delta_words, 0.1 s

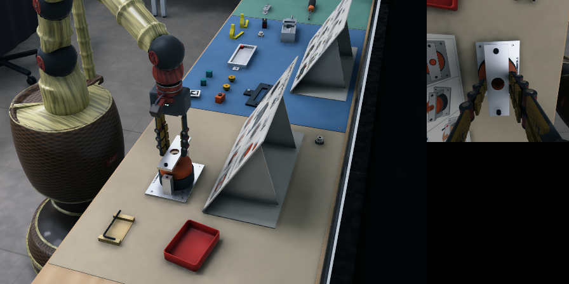R -120 814 1064, -1 100 0, -95 -1 31, 41. Base. Camera 933, -1 60 80, 100 2 0

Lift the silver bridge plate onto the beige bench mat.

R left 7 up 15 away 2 tipaway 0 close 11
